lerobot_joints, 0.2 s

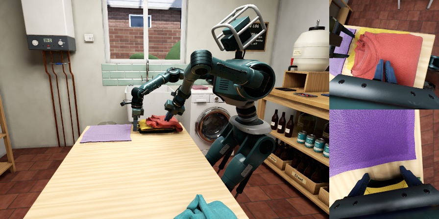R joints 90 3 -117 45 -75 66 39, 621 -68 822, 12 0 -99, 1 -100 0, 85. L joints 108 14 -125 115 54 -40 32, 426 -42 871, 39 -39 -83, -92 -8 -39, 7. Torso joints 353. Base. Camera 604 1073 1230, -14 -96 -26, -99 14 1
{"right_j1.pos": 90.1, "right_j2.pos": 3.4, "right_j3.pos": -117.3, "right_j4.pos": 45.1, "right_j5.pos": -74.6, "right_j6.pos": 66.1, "right_j7.pos": 39.4, "right_grip.pos": 77, "left_j1.pos": 108.2, "left_j2.pos": 14.2, "left_j3.pos": -124.8, "left_j4.pos": 115.3, "left_j5.pos": 54.3, "left_j6.pos": -39.8, "left_j7.pos": 31.9, "left_grip.pos": 6, "t1.pos": 352.8, "forward.pos": 0.0, "left.pos": 0.0, "turn_left.pos": 0.0}

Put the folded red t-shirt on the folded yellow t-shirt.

{"right_j1.pos": 90.8, "right_j2.pos": 4.3, "right_j3.pos": -117.9, "right_j4.pos": 48.5, "right_j5.pos": -75.1, "right_j6.pos": 65.8, "right_j7.pos": 41.7, "right_grip.pos": 77, "left_j1.pos": 108.2, "left_j2.pos": 14.3, "left_j3.pos": -124.8, "left_j4.pos": 115.5, "left_j5.pos": 54.1, "left_j6.pos": -40.0, "left_j7.pos": 32.1, "left_grip.pos": 7, "t1.pos": 352.7, "forward.pos": 0.0, "left.pos": 0.0, "turn_left.pos": 0.0}
